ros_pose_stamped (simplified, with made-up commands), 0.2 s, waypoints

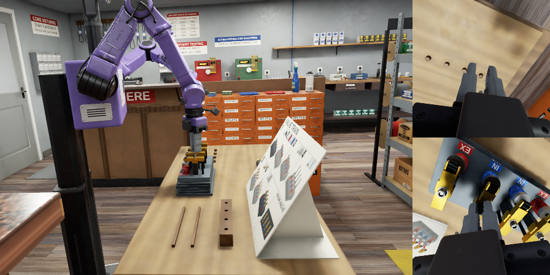R 392 -226 161, 0 0 -100, -41 91 0, 9. L 434 183 196, 0 0 -100, 7 100 0, 17. Base. Camera 231 -1293 474, 18 95 -25, 98 -20 -5
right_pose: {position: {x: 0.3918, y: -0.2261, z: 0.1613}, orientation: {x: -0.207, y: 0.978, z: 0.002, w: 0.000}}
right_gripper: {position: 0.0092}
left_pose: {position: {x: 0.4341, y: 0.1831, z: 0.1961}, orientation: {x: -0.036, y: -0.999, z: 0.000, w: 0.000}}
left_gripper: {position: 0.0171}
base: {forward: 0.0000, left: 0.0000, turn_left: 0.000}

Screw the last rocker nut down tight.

right_pose: {position: {x: 0.3919, y: -0.2261, z: 0.1567}, orientation: {x: -0.209, y: 0.978, z: 0.002, w: 0.000}}
right_gripper: {position: 0.0002}
left_pose: {position: {x: 0.4342, y: 0.1832, z: 0.1961}, orientation: {x: -0.036, y: -0.999, z: 0.000, w: 0.001}}
